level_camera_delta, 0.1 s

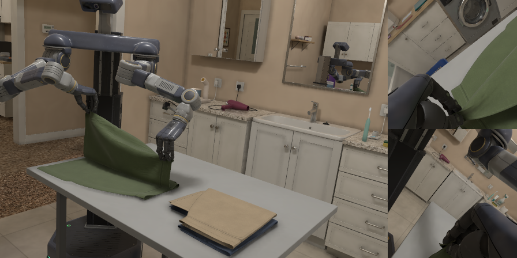R -419 302 1498, 21 94 26, 58 -33 74, 0, tips 10 40 123, 21 47 124, 2 52 127, -13 47 121, -28 49 109. L -73 403 1258, 0 100 0, 62 0 78, 1, tips 17 -36 125, 22 -52 126, 8 -51 125, -13 -47 121, -28 -49 109. Base. Camera 1326, 2 22 97, 100 -9 0

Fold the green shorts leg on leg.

R515486518500500500500t510537478i497479488m504484491r500500500l500501500 L509492511500500500499t504455474i496527486m497511494r500499500l500499501 B500500500
